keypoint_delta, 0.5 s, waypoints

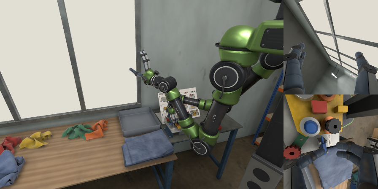R 252 805 1040, 11 93 -36, 28 -38 -88, 25, tips 0 -22 129, 12 20 130, -12 20 130. L -32 235 879, -58 -62 53, -46 79 41, 126, tips 0 75 145, 12 -74 147, -12 -74 147. Base. Camera 924, 0 45 89, 100 1 0

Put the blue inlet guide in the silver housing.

R505493482496503515499504506t500500500i500501501m500500500 L500500500i500500500m500500500 B500500500
